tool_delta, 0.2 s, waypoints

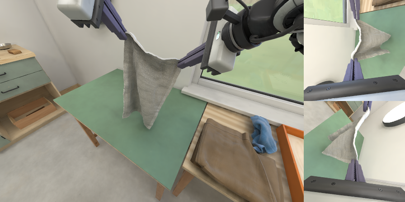R 105 152 370, -36 62 70, 26 -65 71, 3. L -90 65 384, 19 67 72, -18 74 -64, 3. Base. Head 0 41. Camera 531, 0 66 75, 100 0 0

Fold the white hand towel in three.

R504505487502495489497 L500511496499500499497 B500500500
